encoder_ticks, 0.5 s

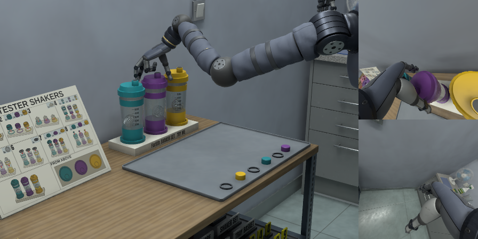R joints 100 19 -71 88 -116 98 -117, 588 -30 449, 0 0 -100, 100 0 0, 96, tips 15 -12 123, 21 106 124, 4 106 125, -13 107 122, -28 104 102. L joints 42 53 -8 70 16 -93 55, 543 657 236, 0 -1 -100, -28 -96 0, 96, tips 15 12 123, 24 -106 124, 6 -106 125, -10 -41 65, -21 -40 59. Torso joints 780. Base. Camera -1439 1007 738, 93 -21 -31, -22 -98 0
3191,2262,1238,3053,733,3164,722,96,15,-12,123,21,106,124,4,106,125,-13,107,122,-28,104,102,2524,2653,1952,2848,2234,990,2672,96,15,12,123,24,-106,124,6,-106,125,-10,-41,65,-21,-40,59,780,0,0,2048

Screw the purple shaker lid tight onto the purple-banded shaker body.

3191,2261,1238,3051,733,3163,722,96,15,-12,123,21,106,124,4,106,125,-13,107,122,-28,104,102,2637,2570,1901,2705,2075,882,2886,76,15,-11,128,23,-91,128,6,-92,126,-10,-41,64,-21,-40,58,780,0,0,2048
